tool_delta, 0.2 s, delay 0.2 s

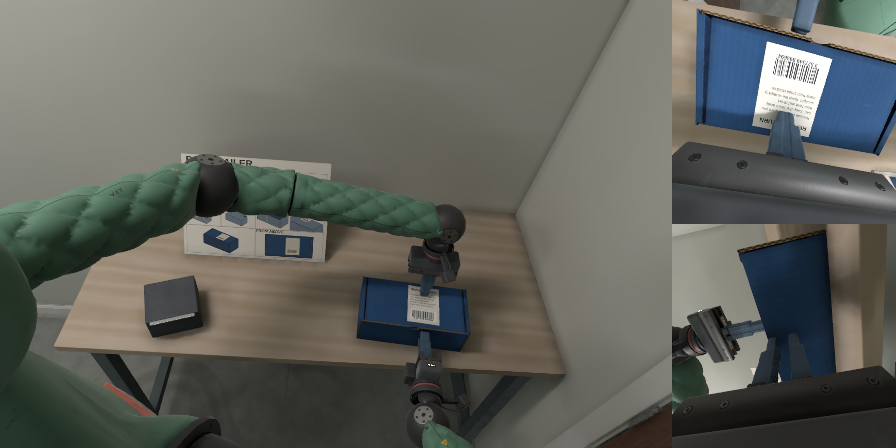R 268 957 500, 12 18 98, -3 98 -17, 14. L 279 925 617, -2 99 -17, -99 0 12, 0. Base. Camera 1882, 5 75 66, 100 -7 0

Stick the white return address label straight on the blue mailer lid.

R500504507500500500500 L510500505500500500500
